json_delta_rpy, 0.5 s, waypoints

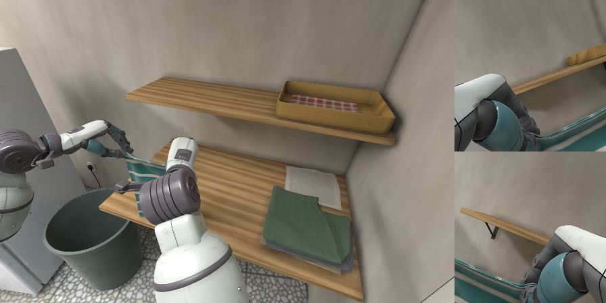R 670 -116 1112, 51 33 -79, 82 9 56, 0, tips 21 44 154, 30 61 154, 6 61 153. L 671 86 1112, 51 -36 -78, -82 9 -57, 0, tips 21 -45 155, 29 -63 155, 6 -62 154. Base. Camera 246 -394 1504, 78 26 -57, 33 -94 2

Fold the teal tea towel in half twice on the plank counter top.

{"right": {"position": {"x": 39.1, "y": -0.1, "z": -28.5}, "thumb": {"thumb_x": 2.2, "thumb_y": 23.8, "thumb_z": -8.0}, "index": {"index_x": -1.4, "index_y": -12.1, "index_z": -5.3}, "middle": {"middle_x": 0.2, "middle_y": -2.4, "middle_z": -1.1}}, "left": {"position": {"x": 39.4, "y": 0.0, "z": -28.4}, "rotation": {"roll": 0.0, "pitch": -0.1, "yaw": 0.0}, "thumb": {"thumb_x": 2.5, "thumb_y": -25.0, "thumb_z": -8.9}, "index": {"index_x": -0.4, "index_y": 14.9, "index_z": -5.5}, "middle": {"middle_x": 0.5, "middle_y": 5.2, "middle_z": -2.4}}, "base": {"forward": -0.1, "left": 0.0, "turn_left": 0.0}}
